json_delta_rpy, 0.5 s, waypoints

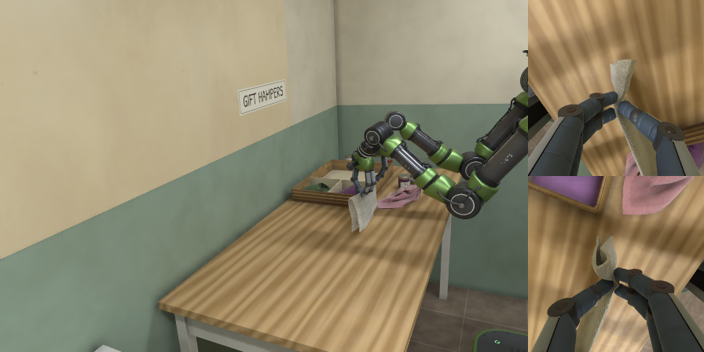R 630 -63 964, 0 0 -100, -91 -41 0, 0, tips 0 -12 146, 12 5 147, -12 4 147. L 632 118 963, 0 0 -100, 90 -44 0, 1, tips 0 12 146, 12 -6 148, -12 -5 147. Base. Camera 225 1556 1500, 47 -83 -29, -88 -47 -8

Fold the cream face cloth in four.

{"right": {"position": {"x": 0.5, "y": -1.9, "z": -1.1}, "rotation": {"roll": -0.1, "pitch": 0.0, "yaw": -0.1}, "thumb": {"thumb_x": 0.0, "thumb_y": 18.2, "thumb_z": -8.4}, "index": {"index_x": 0.0, "index_y": -14.2, "index_z": -6.7}, "middle": {"middle_x": 0.0, "middle_y": -13.8, "middle_z": -6.9}}, "left": {"position": {"x": 0.2, "y": 1.1, "z": -0.9}, "rotation": {"roll": 0.1, "pitch": 0.0, "yaw": 0.1}, "thumb": {"thumb_x": 0.0, "thumb_y": -18.1, "thumb_z": -8.5}, "index": {"index_x": 0.0, "index_y": 15.8, "index_z": -7.3}, "middle": {"middle_x": 0.0, "middle_y": 12.3, "middle_z": -6.1}}, "base": {"forward": 0.1, "left": -0.3, "turn_left": 0.0}}
